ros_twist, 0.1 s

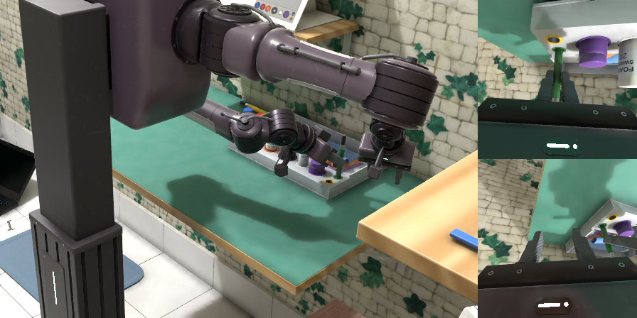R 484 -322 121, 46 21 -86, -42 91 0, 47. L 512 -170 87, 79 -22 -58, 27 96 0, 13. Base. Camera -694 -990 852, 64 61 -48, 71 -71 5

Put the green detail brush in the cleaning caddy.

right_twist: {linear: {x: 0.000, y: 0.000, z: 0.000}, angular: {x: 0.00, y: 0.00, z: 0.00}}
right_gripper: {position: 0.047}
left_twist: {linear: {x: 0.000, y: 0.000, z: 0.000}, angular: {x: 0.00, y: 0.00, z: 0.00}}
left_gripper: {position: 0.028}
cmd_vel: {linear: {x: 0.000, y: 0.000}, angular: {z: 0.00}}
